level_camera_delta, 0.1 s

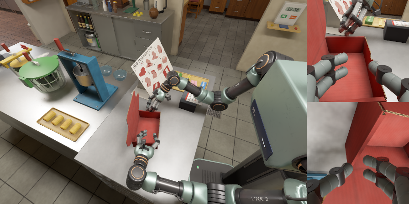R -38 698 544, -60 75 -28, 26 -15 -95, 14, tips 0 -16 145, 12 16 146, -12 15 146. L -28 679 352, 20 31 93, 98 1 -21, 30, tips 0 25 146, 12 -23 146, -12 -23 147. Base. Camera 796, -1 76 65, 100 1 0

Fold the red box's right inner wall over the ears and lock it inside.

R492522496506497500493t500504500i500496500m500496500 L500500500500500500499t500500499i500500500m500500500 B500500500
